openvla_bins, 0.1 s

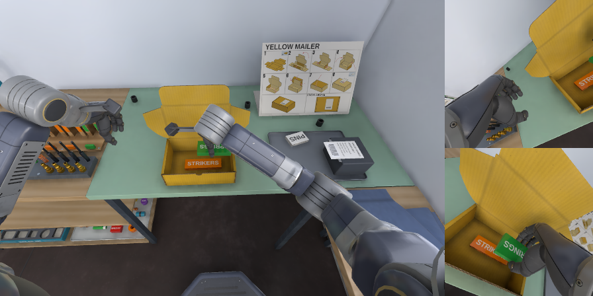R -35 -7 660, 0 63 78, -3 -78 63, 47, tips 15 16 125, 21 78 125, 4 78 126, -12 78 122, -28 74 109. L -301 -39 569, -1 62 79, 4 79 -62, 34, tips 15 -22 125, 21 -71 126, 4 -71 125, -13 -72 122, -27 -74 109. Base. Camera 1400, 0 -62 -78

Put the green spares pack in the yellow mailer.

118 131 133 128 128 128 86 128 128 128 128 128 128 128 128 128 128 128 128 128 128 128 128 128 128 128 128 128 90 128 128 128 128 128 128 128 128 128 128 128 128 128 128 128 128 128 128
